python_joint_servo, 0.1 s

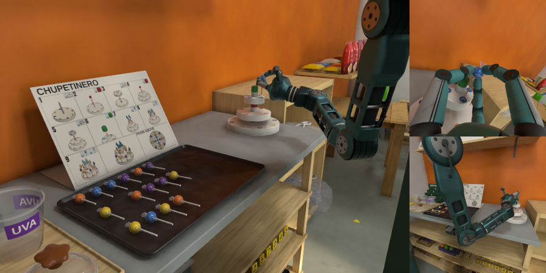R joints 23 3 109 87 -54 16, 599 -87 1034, 97 -15 19, -14 -99 -7, 18, tips 0 -17 153, 16 9 152, -15 9 152. Torso joints 622. Base. Camera -361 793 1237, 80 -50 -33, -53 -85 -1
arm.servo_j([0.403, 0.058, 1.908, 1.518, -0.935, 0.283])
arm.gripper.move(0.018)
arm.move_thumb(0.000, -0.017, 0.153)
arm.move_index(0.016, 0.009, 0.152)
arm.move_middle(-0.015, 0.009, 0.152)
torso.move(0.622)
base.move(0.000, 0.000, 0.000)

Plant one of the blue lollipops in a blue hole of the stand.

arm.servo_j([0.398, 0.055, 1.901, 1.529, -0.929, 0.267])
arm.gripper.move(0.004)
arm.move_thumb(0.000, -0.007, 0.148)
arm.move_index(0.007, -0.001, 0.147)
arm.move_middle(-0.006, 0.001, 0.148)
